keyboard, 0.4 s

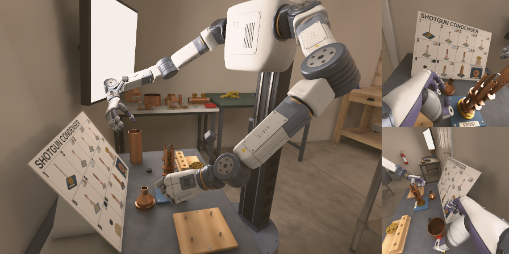R -273 279 884, 65 73 -19, -28 0 -96, 83, tips 15 -2 124, 21 96 125, 4 96 125, -12 97 122, -27 95 107. L -52 368 551, -30 64 71, 92 0 40, 11, tips 18 -28 107, 18 -66 108, 6 -43 74, -10 -40 66, -21 -39 59. Base. Camera 464, 1 31 95, 100 -3 0

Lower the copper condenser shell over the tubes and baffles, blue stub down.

R> d14 f13 s4
